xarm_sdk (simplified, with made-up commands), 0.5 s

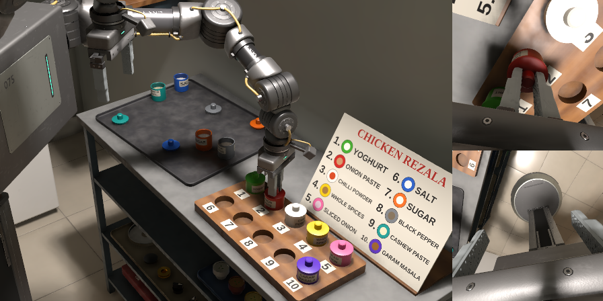R 316 25 497, 0 0 -100, 0 -100 0, 110. L 589 309 82, 0 0 -100, -31 -95 0, 16. Base. Camera 847 -1033 1110, -23 80 -56, 96 28 0
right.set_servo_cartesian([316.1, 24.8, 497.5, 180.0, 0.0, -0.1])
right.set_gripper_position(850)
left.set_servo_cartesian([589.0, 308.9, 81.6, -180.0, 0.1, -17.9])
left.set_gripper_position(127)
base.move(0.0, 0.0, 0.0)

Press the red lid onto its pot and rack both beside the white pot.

right.set_servo_cartesian([315.6, 24.7, 497.5, 180.0, 0.0, -0.1])
left.set_servo_cartesian([588.2, 308.9, 77.1, -180.0, 0.1, -17.8])
left.set_gripper_position(3)
